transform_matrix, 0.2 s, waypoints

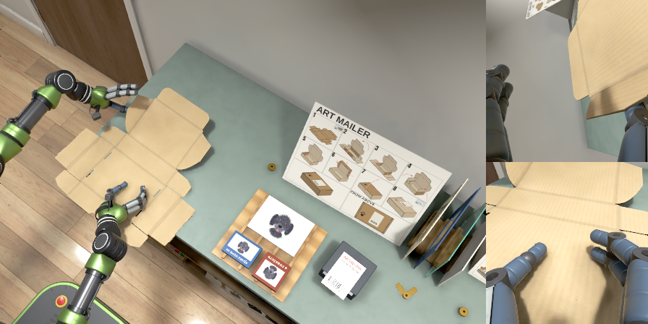R 581 -30 819, 92 17 -35, 23 -96 14, 52, tips 0 -33 146, 12 35 146, -12 36 146. L 802 123 917, 54 -83 -14, -4 14 -99, 126, tips 0 76 145, 12 -74 146, -12 -74 147. Base. Camera 306 -663 2207, 36 26 -90, 58 -82 0
right matrix: 0.311 0.229 0.922 0.581 0.208 -0.963 0.169 -0.030 0.927 0.139 -0.347 0.819; gripper: 0.052; thumb: 0.000 -0.033 0.146; index: 0.012 0.035 0.146; middle: -0.012 0.036 0.146
left matrix: -0.839 -0.042 0.543 0.802 -0.543 0.136 -0.829 0.123 -0.039 -0.990 -0.137 0.917; gripper: 0.126; thumb: 0.000 0.076 0.145; index: 0.012 -0.074 0.146; middle: -0.012 -0.074 0.147
base: 0.000 0.000 0.000

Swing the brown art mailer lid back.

right matrix: 0.328 0.234 0.915 0.578 0.229 -0.960 0.163 -0.030 0.917 0.156 -0.368 0.808; gripper: 0.059; thumb: 0.000 -0.040 0.147; index: 0.012 0.036 0.146; middle: -0.012 0.035 0.146
left matrix: -0.891 0.048 0.451 0.774 -0.437 0.175 -0.882 0.107 -0.121 -0.983 -0.135 0.971; thumb: 0.000 0.074 0.146; index: 0.012 -0.074 0.147
